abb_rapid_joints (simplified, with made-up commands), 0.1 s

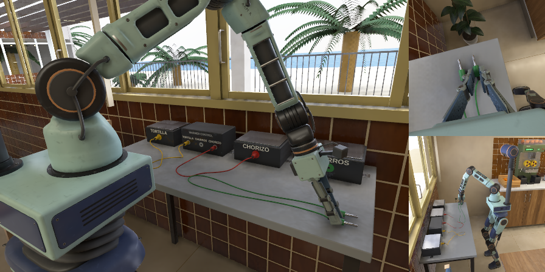R joints 35 53 -8 103 -61 17 112, 389 -437 825, -2 -44 -90, -100 4 0, 15. Torso joints 420. Base. Camera -241 -444 1238, 81 50 -31, 51 -86 -6
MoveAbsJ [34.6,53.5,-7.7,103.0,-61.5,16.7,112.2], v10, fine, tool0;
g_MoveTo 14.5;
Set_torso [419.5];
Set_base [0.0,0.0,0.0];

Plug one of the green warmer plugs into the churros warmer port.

MoveAbsJ [34.9,52.8,-7.5,103.4,-61.4,16.9,111.6], v30, fine, tool0;
g_MoveTo 0.0;
